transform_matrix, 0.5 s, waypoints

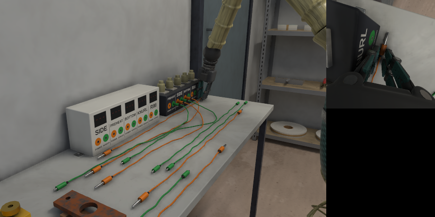R 622 -632 28, 18 -6 -98, -94 27 -19, 18. Camera 423 799 433, 26 -91 -32, -96 -28 -1
matrix: -0.281 -0.943 0.180 0.622 -0.960 0.274 -0.064 -0.632 0.011 -0.191 -0.982 0.028; gripper: 0.018

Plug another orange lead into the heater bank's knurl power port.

matrix: -0.285 -0.941 0.183 0.621 -0.959 0.277 -0.065 -0.632 0.010 -0.194 -0.981 0.017; gripper: 0.000
